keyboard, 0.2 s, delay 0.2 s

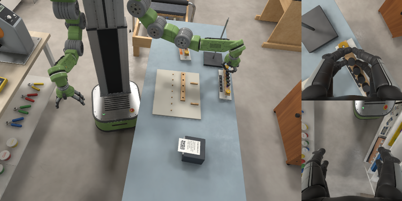R -423 1081 735, 0 100 0, 98 0 19, 126, tips 18 -74 147, 18 74 147, -18 74 147, -18 -74 147. L 579 1042 1026, 21 94 27, 78 0 -63, 0, tips 18 6 146, 18 -7 146, -18 -17 146, -18 17 146. Base. Camera 1143, 4 82 58, 100 -5 0

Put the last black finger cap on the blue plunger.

L> z5 thumb 0 10 1 index 0 -10 2 middle 0 -4 2 ring 0 4 2
